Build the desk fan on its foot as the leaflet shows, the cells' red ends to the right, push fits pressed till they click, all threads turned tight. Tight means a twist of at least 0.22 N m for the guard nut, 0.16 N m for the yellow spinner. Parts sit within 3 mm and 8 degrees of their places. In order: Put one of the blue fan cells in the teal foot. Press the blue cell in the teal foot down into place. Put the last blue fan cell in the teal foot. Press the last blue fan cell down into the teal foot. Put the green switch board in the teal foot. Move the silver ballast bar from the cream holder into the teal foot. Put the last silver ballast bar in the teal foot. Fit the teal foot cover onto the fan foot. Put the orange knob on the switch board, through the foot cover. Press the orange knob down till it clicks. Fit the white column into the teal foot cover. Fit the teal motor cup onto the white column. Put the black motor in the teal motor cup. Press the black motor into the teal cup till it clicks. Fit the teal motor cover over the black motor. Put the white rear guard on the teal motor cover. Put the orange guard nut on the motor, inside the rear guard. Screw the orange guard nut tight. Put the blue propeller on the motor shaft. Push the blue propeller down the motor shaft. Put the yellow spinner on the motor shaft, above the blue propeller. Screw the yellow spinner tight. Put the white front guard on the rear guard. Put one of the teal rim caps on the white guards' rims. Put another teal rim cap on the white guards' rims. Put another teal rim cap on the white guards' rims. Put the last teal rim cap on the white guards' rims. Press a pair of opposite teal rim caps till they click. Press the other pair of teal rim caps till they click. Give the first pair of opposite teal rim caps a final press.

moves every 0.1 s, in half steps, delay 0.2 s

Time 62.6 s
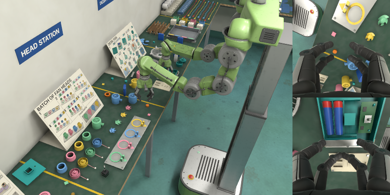C540 R541794661496600502593504463067t519459647i518542646m482506646r482497646e610721621 L505768563500600500400500491036t518526646i518474647m482474647r482526647e572721528

R505502497506500511500
R505502497506500511500
hold
R502500500t500519496i500472494m500476486r500525485
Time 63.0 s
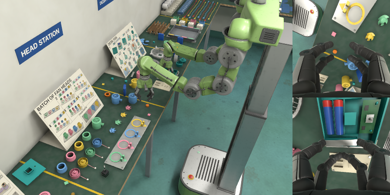C540 R542794661490599504592511463067t519459647i518542646m482506646r482497646e614724619 L505768563500600500400500491036t518526646i518474647m482474647r482526647e572721528

Rt500507499i500490499m500491496r500509496
Rt500499500i500501500m500501500r500499500
Rt500499500i500501500m500501500r500499500
Rt500498500i500501500m500501499r500499499
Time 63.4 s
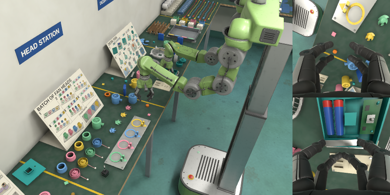C540 R542795661487599505592514463069t519458646i518543646m482507646r482496647e616724618 L505768563500600500400500491036t518526646i518474647m482474647r482526647e572721528

Rt500498500i500502500m500502499r500498499
Rt500494500i500506500m500510500r500490500
Rt500489500i500511500m500521500r500479500
Rt500486500i500514500m500530501r500471500
